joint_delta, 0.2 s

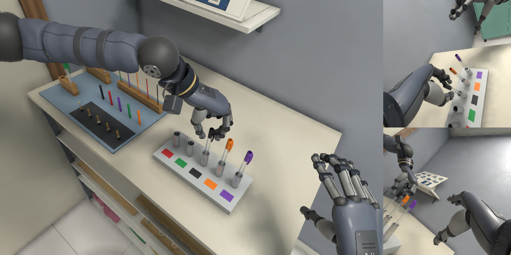R joints 11 61 -39 94 26 38 30, 542 -254 181, 67 61 -43, 32 28 90, 96, tips 15 -12 123, 21 106 124, 4 106 125, -13 107 122, -28 104 102. L joints 63 27 -76 98 51 -57 26, 546 -20 152, 3 -5 -100, -69 72 -6, 20, tips 15 -30 124, 24 -64 126, 6 -64 125, -10 -41 63, -22 -40 56. Torso joints 816. Base. Camera 214 -183 553, 58 38 -72, 61 -79 8

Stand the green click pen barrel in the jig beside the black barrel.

Rt500500500i500500500r500500500 L500500500500500500500502t500501500i500499500m500499500r500500502l501501503 B500500500
